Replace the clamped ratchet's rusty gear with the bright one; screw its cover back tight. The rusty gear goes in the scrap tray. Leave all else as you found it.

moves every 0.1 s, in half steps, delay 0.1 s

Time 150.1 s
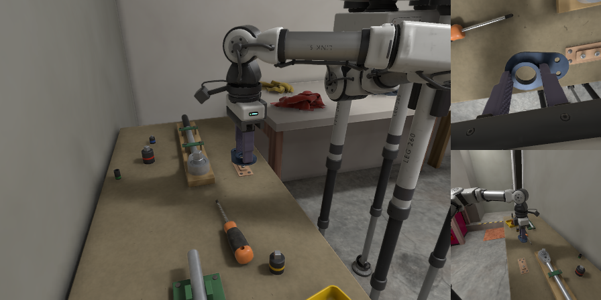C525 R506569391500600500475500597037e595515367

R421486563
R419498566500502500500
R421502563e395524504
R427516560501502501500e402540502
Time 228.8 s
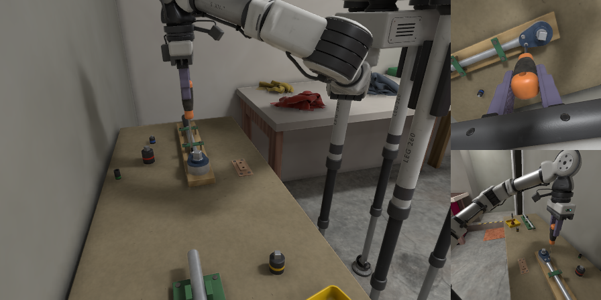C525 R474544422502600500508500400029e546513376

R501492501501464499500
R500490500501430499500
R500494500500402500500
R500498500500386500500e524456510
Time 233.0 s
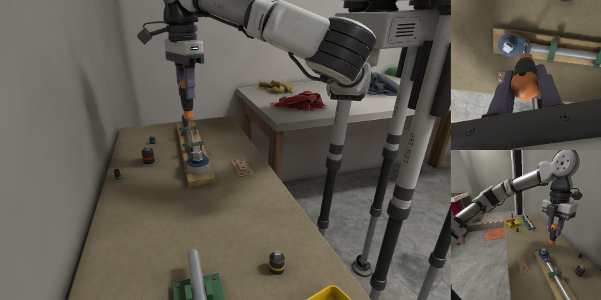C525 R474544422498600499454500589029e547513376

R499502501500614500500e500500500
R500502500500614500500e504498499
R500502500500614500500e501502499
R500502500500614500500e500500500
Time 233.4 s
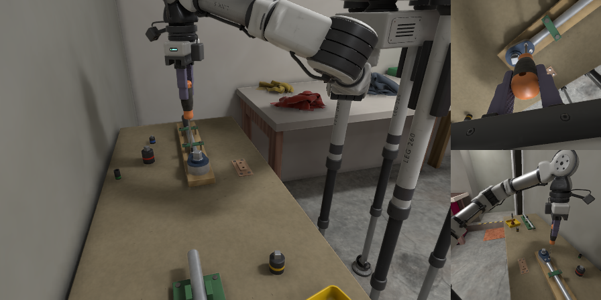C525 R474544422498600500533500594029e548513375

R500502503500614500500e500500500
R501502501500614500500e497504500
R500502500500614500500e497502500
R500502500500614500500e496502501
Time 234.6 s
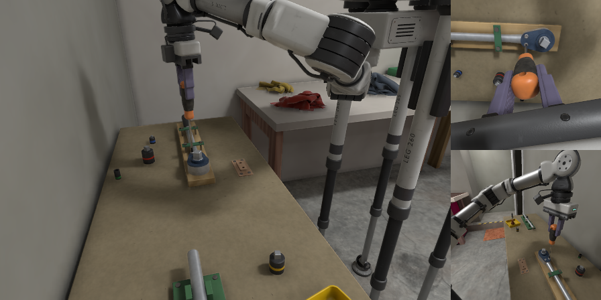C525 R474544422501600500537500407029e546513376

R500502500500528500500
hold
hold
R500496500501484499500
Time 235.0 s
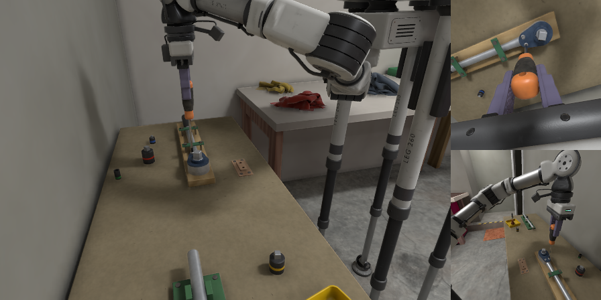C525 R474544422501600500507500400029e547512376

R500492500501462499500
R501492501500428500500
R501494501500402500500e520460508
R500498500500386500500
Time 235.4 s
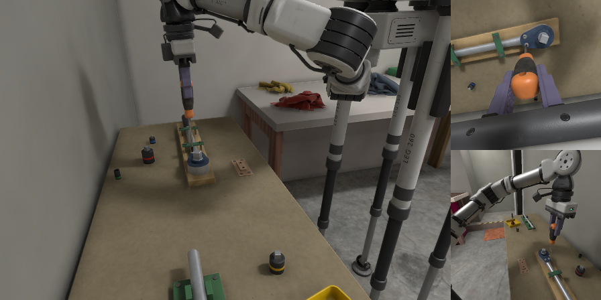C525 R474543422502600501532500405029e548509377

R497498500500382500500e511482503
R499500501500382500500e506496500
R499500501500384500500e503504497
R500500500500384500500e503504497
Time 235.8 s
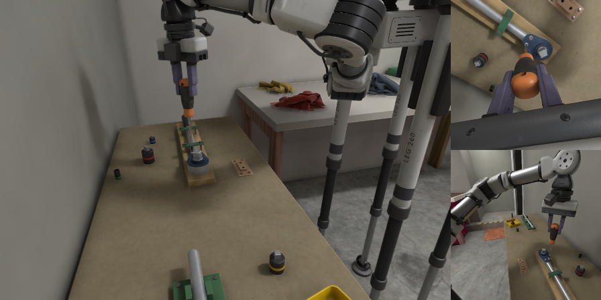C525 R474543423501600502591500459029e551504378

R500498500501382501500e504500499
R500500500501382501500e503504497
R500500500500382500500e501502499
R500500500501382499500e499504499
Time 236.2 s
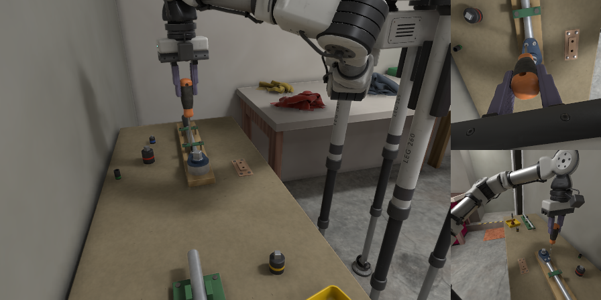C525 R474543423499600501592500540029e552504378

R499498499501382499500e499504499
R499498499500382500500e500498500
R500500500500382500500e501496501
R500500500500382500500e503492503
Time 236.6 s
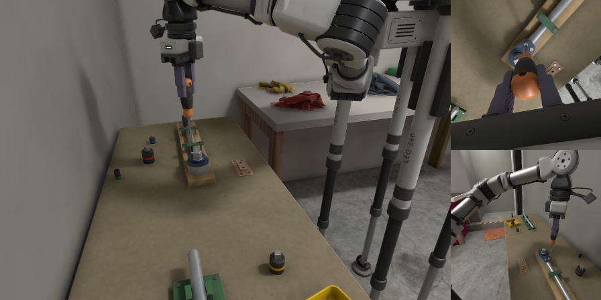C525 R474543422499600501532500595029e551505378

R500500500500382500500e497502500
R500500500500382500500e500494503
R500500500500382500500e499500501
R501498499500382500500e500496503
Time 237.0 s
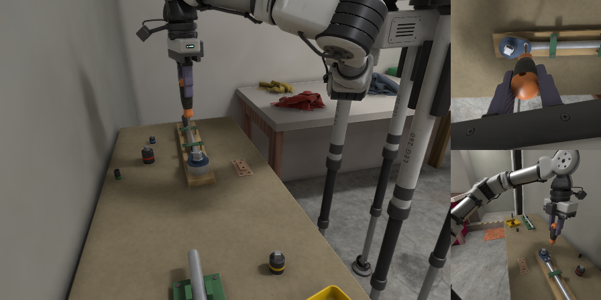C525 R474543422499600499451500587029e551504378

R500500500500382500500e494504500
R500500500500382500500e500496503
R500500500501390499500e497502500
R501498499500428500500
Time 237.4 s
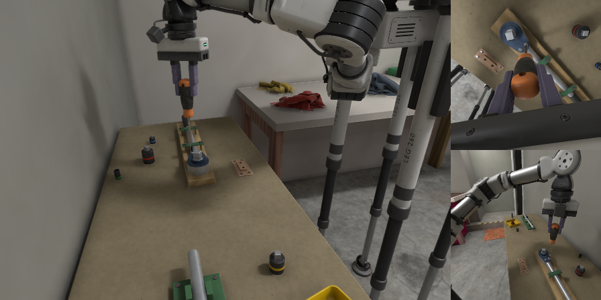C525 R474543422500600498402500522029e551504379

hold
R500500500500496500500
hold
R500500500500498500500
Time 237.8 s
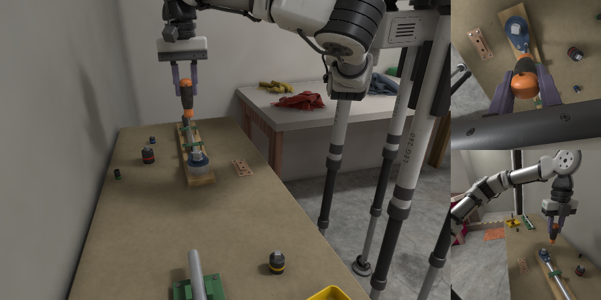C525 R474543422500600498400500490029e551503379

R501502501500488500500
R501502501500478500500
R500506500500482500500
R500510500500500500500
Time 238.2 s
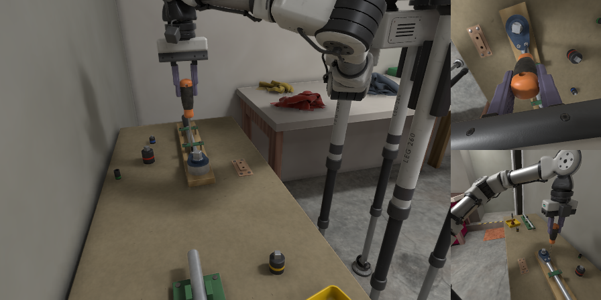C525 R474543422500600498402500482029e551503379

R500508500500544500500e490528490
R500504500500586500500
R500504500501610499500
R500504500501614499500
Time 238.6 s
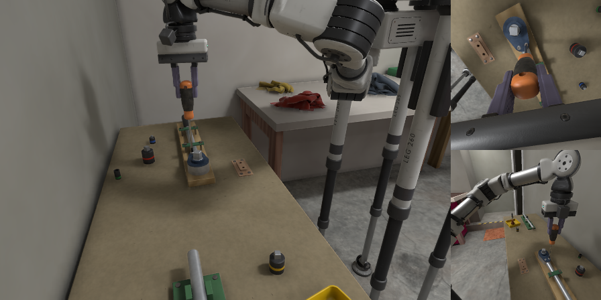C525 R474544422500600498400500508029e550506378

R500504500500614500500
R499504501500616500500e494520494
R499504501500616500500e499512496
R500504500500616500500e506498497
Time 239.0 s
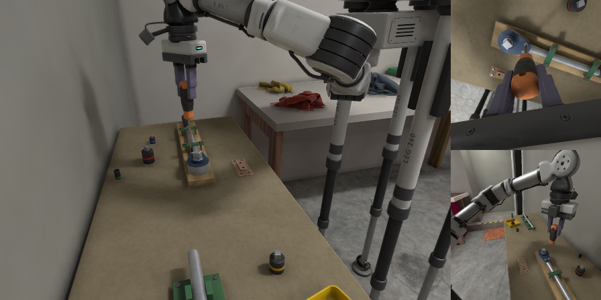C525 R474544422499600498437500578029e547513376

R500504500500614500500
R500504500500614500500e501502499
R499504501500616500500e500502500
R499504501500616500500e503498500
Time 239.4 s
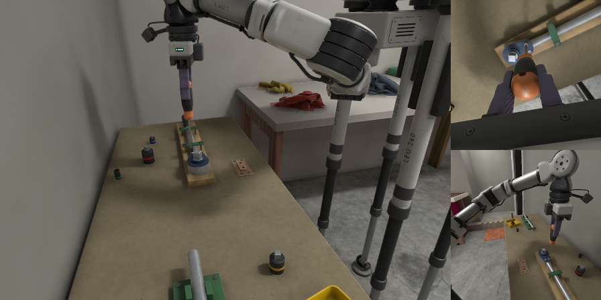C525 R474544422498600500512501599029e547514375

R499504501500616500500e499504499
R500504500500614500500e501500499
R500504500500614500500e500502500
R500504500500614500500e496508499
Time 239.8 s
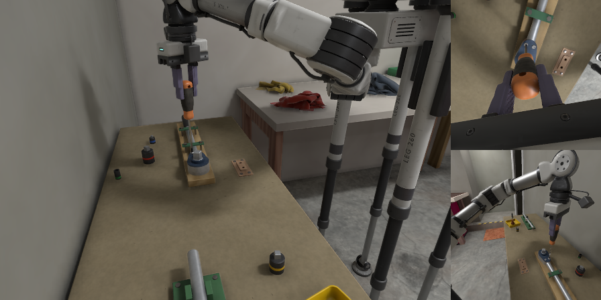C525 R474544423499600501581500559029e547513375

R499504501500616500500e497504500
R500504500500616500500e497502500
R501504501500616500500e501496501
R500504500501614499500e497502500
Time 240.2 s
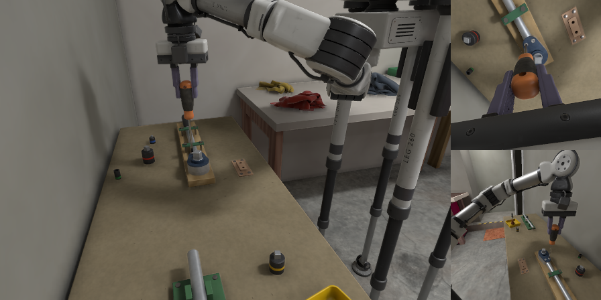C525 R474544423500600501598500483029e547513376

R500504500501614499500e499498501
R500504500501616499500e496502501
R501504501500616500500e500496503
R500504500500608500500
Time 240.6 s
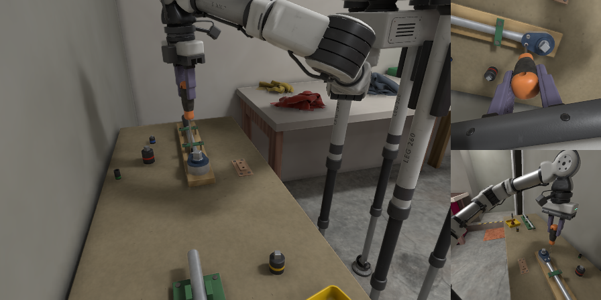C525 R474544422501600501555500417029e547513376

R500504500501570499500
R500504500501528499500
hold
hold
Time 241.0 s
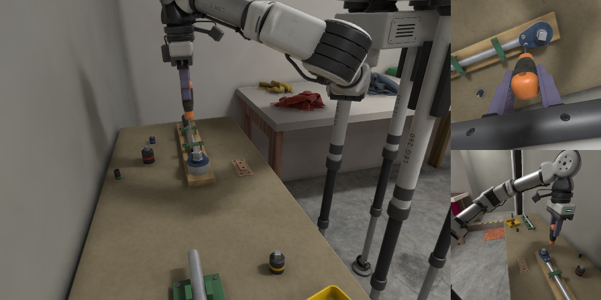C525 R474544422502600500508500400029e546514376

R500498500501486499500
R499492501501464499500
R500490503501430499500e513466507
R501494501500402500500e521458507
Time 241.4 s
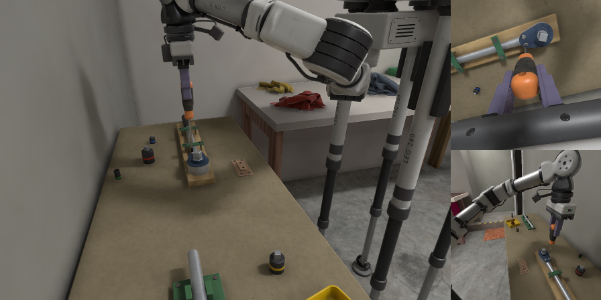C525 R474544422502600500519500402029e546513376

R500496500500386500500
R500500500500384500500
R500500500500382500500e514480506
R500500500501382501500e508494500
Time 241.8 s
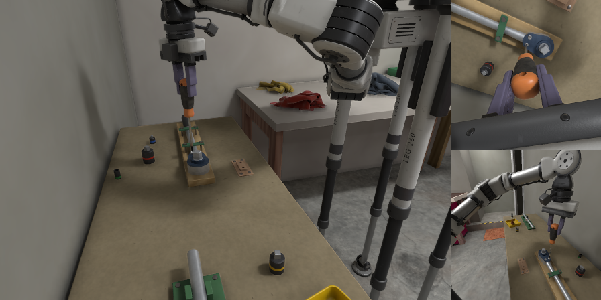C525 R474543423501600501581500441029e550505378

R497500500501382501500e503502497
R499498499500382500500e500504497
R500500500501382499500e501500499
R500500500501382499500e500504497
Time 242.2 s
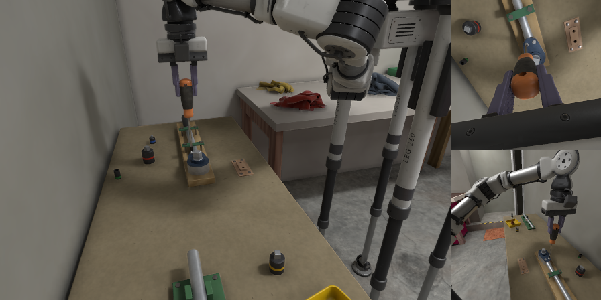C525 R474543423500600501598500521029e551504378

R500498500500382500500e501500499
R500500500500384500500e500504500
R500500500500384500500e503494503
R500500500500382500500e501496501
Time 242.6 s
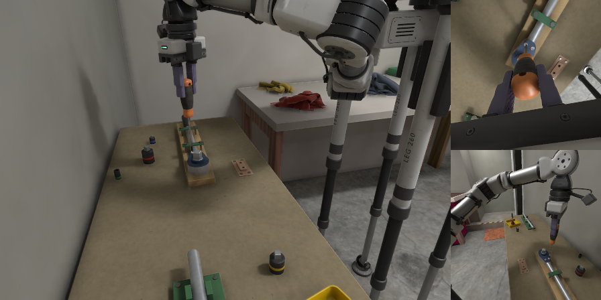C525 R474543423499600501551500586029e551504378

R500498500500382500500e497500500
R500500500500382500500e499500501
R499500499500382500500e494504500
R500500500500382500500e500494503
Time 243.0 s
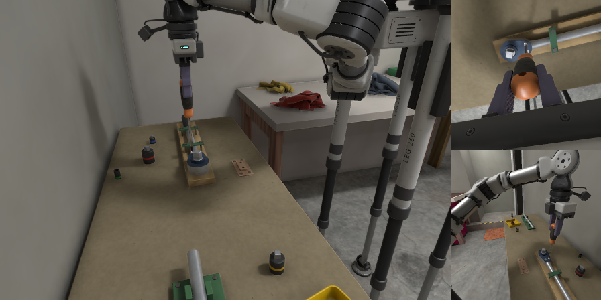C525 R474543423498600499470500595029e551504378

R500500500500382500500e499500501
R501500499500382500500e499500501
R500498500500382500500e494504500
R500498500501390499500
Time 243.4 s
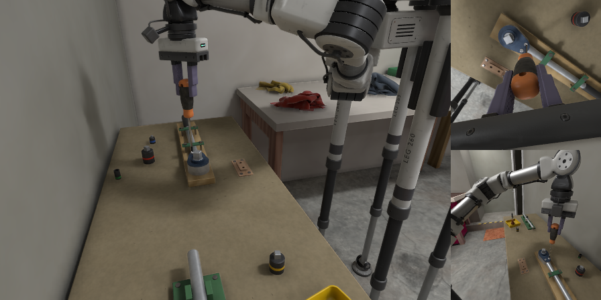C525 R474543422499600498414500551029e551504378

R500500500500428500500
R501500499500470500500
hold
hold
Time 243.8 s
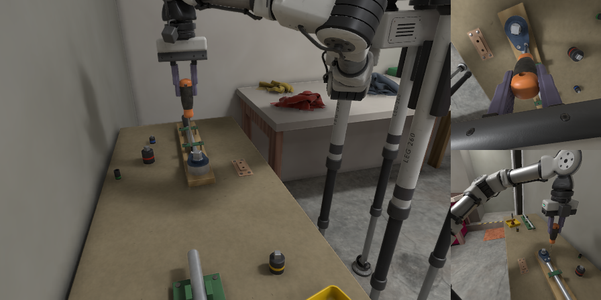C525 R474543422500600498401500490029e551502379

R499500501500488500500e499504499
R499502501500478500500e494510497
R499508499500482500500
R499510499500500500500
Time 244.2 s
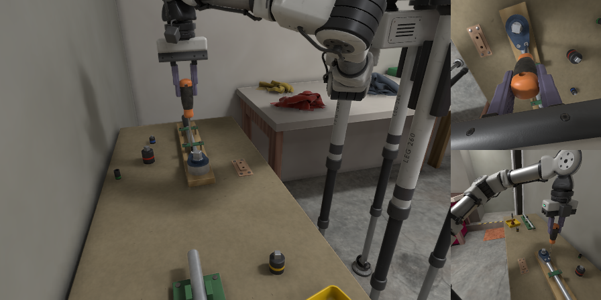C525 R474543422501600498402500482029e551503379

R500508500500544500500
R500504500500586500500
R500504500500610500500e484546485
R500504500501614501500
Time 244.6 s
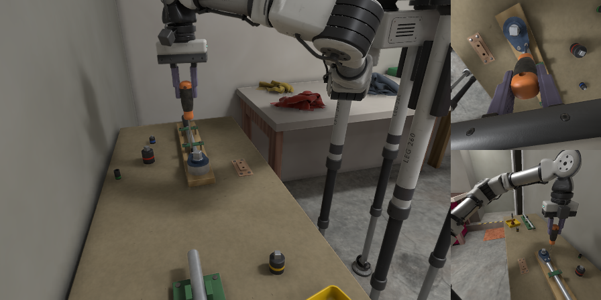C525 R474544422500600498400500508029e549506378

R500504500500614500500
R499504501500616500500e493526493
R499504501500616500500e503504497
R500504500501614501500e504504496
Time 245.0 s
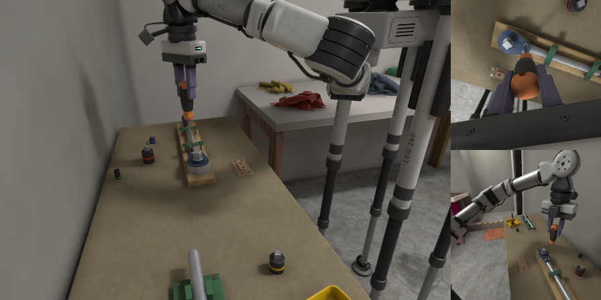C525 R474544422499600498437501578029e547513376

R500504500501614501500e508498497
R499504501500616500500
R499504501500616500500e501504499
R499504501500616500500e501502499
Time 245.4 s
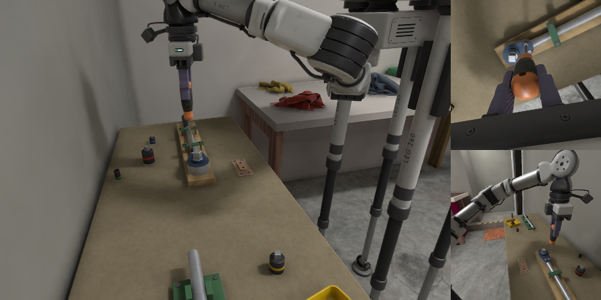C525 R474544422498600500513500599029e547514376

R500504500501614501500e504498499
R500504500501614501500e500504497
R500504500500616500500e501500499
R499504501500616500500e499500501
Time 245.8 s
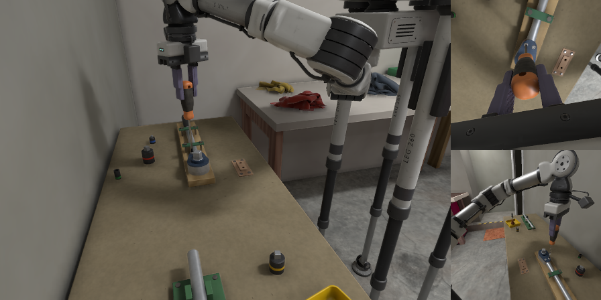C525 R474545422499600501580500560029e547513375

R499504501500616500500e494508500
R500504500500616500500e497502500
R500504500500614500500e499504499
R500504500501614501500e501496501
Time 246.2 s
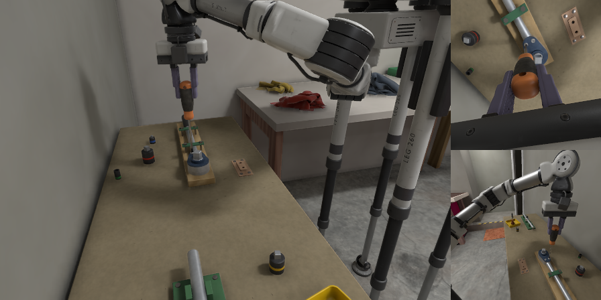C525 R474545423501600501598500482029e547514376

R500504500500616500500e499500501
R500504500500616500500e501496501
R500504500500616500500e499498501
R499504499500608500500e501492501
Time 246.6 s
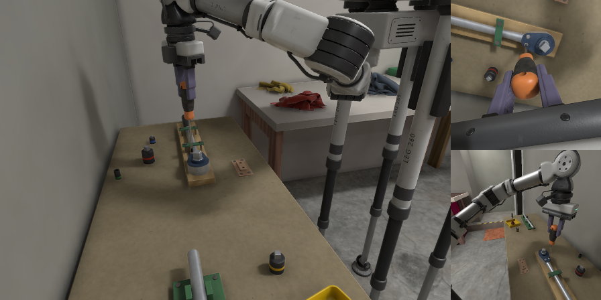C525 R474545423501600500555499417029e546513376

R499504499501570499500
hold
R500504500500506500500
hold
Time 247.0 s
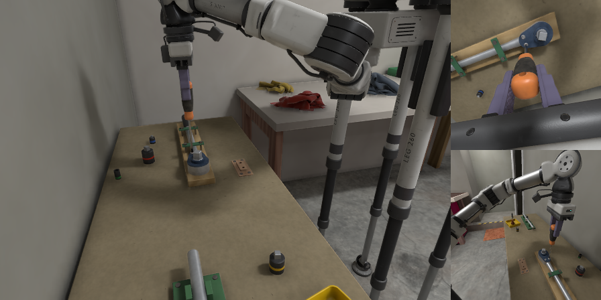C525 R474545422502600500508500400029e546512376

hold
R500496500500484500500
R499492501500464500500
R500490500500430500500e516468507
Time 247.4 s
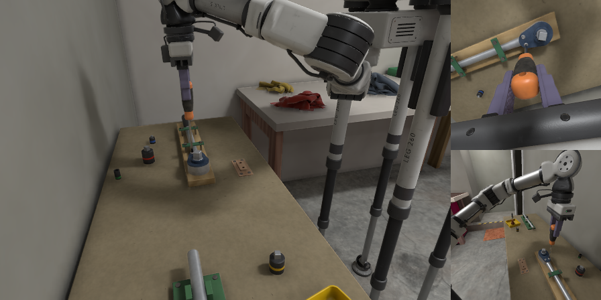C525 R474544422502600500511499401029e546512376

R501494501501402501500e521460510
R500498500501386501500
R499500501501384499500e513482504
R500500500501382499500e506494500
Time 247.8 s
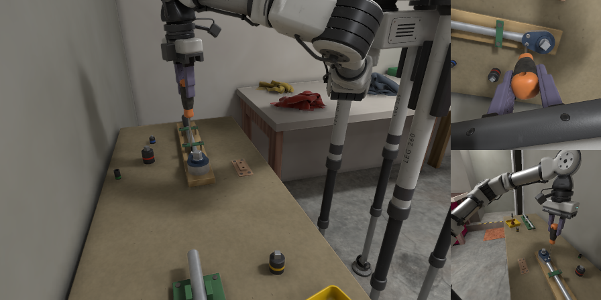C525 R474543423501600501567500425029e550505378

R500500500500382500500e503504497
R500500500500382500500e501506496
R499500501500382500500e503502497
R499500501500382500500e500504497
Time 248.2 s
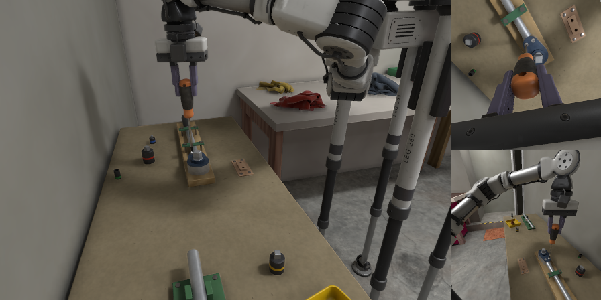C525 R474543423500600502599500489029e551505378

R500498500500382500500e501502499
R500498500501382501500e501504499
R499500499501382501500e504494501
R499500499500382500500e501496501
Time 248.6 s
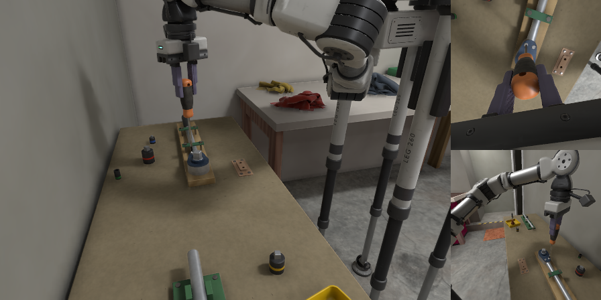C525 R474543423499600501567500574029e551505378

R500500500501382499500e497500500
R500500500501382499500e499500501
R500500500500382500500e497504500
R500498500500382500500e500494503
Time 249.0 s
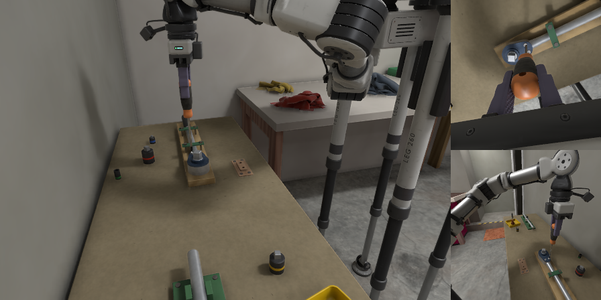C525 R474543423498600500490500599029e551505378

R500500500500384500500e497500500
R501500499500382500500e501490504
R500500500500382500500e497500503
R501498499500382500500e497496503
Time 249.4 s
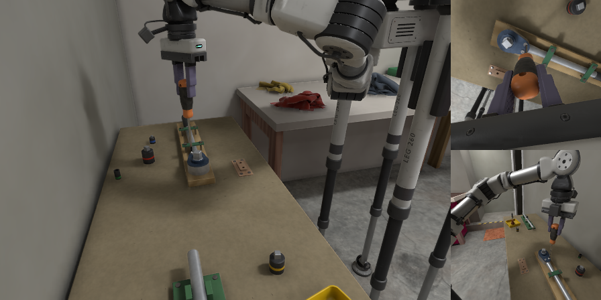C525 R474544422499600499420500560029e551504378

R500500500501390499500e493508499
R501500499500428500500
R500500500500472500500
hold
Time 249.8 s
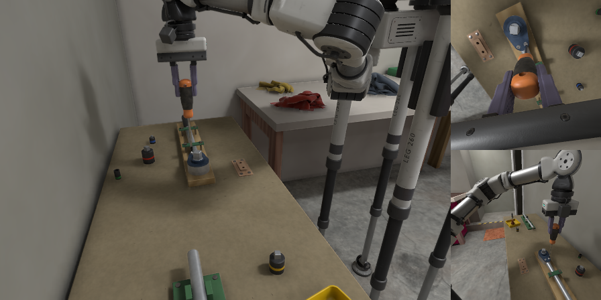C525 R474543422500600498400500492029e550504378

R500500500
R500502500500498500500
R501502499500486500500
R503502500500478500500
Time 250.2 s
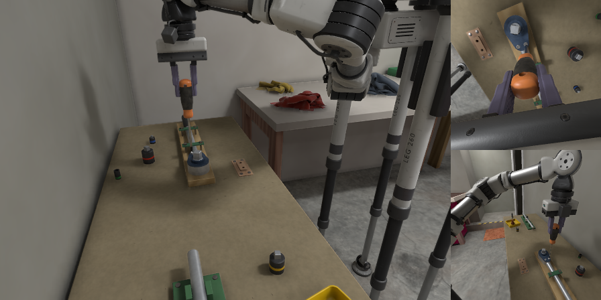C525 R474543422500600498401500490029e550504379

R503506500500482500500
R500510500500500500500
R500508500500544500500
R500504500500588500500e484540487
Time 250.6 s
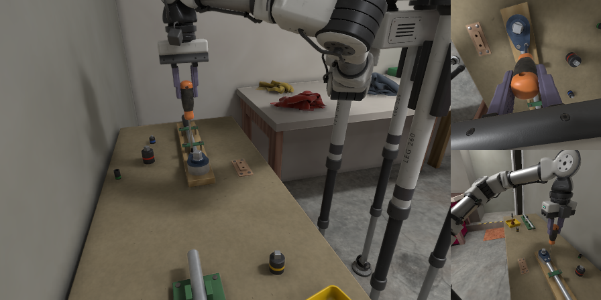C525 R474545422500600498402500480029e551503379

R499504501500610500500
R500504500500614500500
R500504500500614500500
R500504500500616500500e497516494
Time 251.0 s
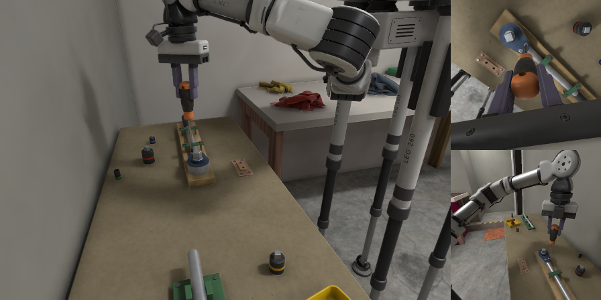C525 R474545422499600498411500546029e548511376

R499504501500616500500
R499504501500616500500e503502497
R499504501500616500500e500506497
R500504500500616500500e507496499
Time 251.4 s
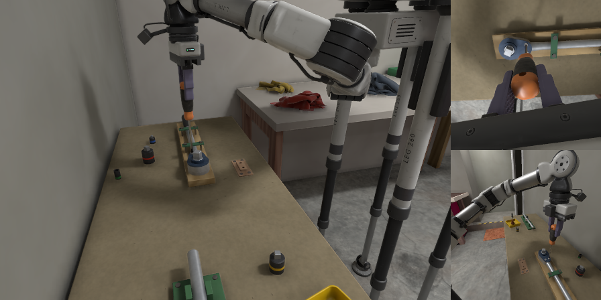C525 R474545422498600499472500596029e547514375

R500504500500616500500
R499504501500614500500e499504499
R499504501500614500500e499502499
R500504500500616500500e503496500
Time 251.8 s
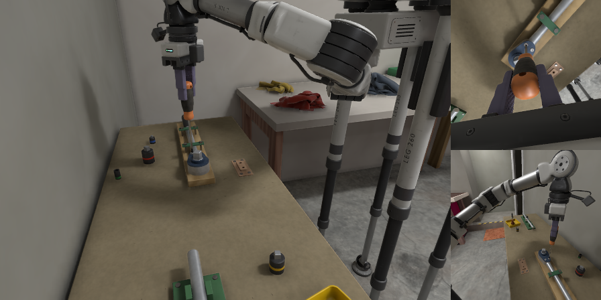C525 R474545422498600500542500591029e547514375

R500504500500616500500e500502500
R500504500500616500500e499498501
R500504503500614500500e497502500
R501504501500614500500e499498501
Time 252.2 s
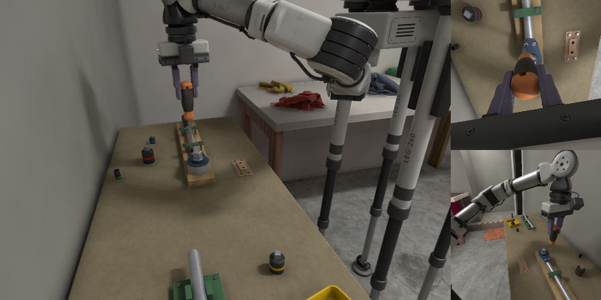C525 R474545422499600502597500523029e548513375

R500504500500616500500e496502501
R500504500501616499500e493506501
R500504500501614499500e494502503
R500504500500614500500e496502501
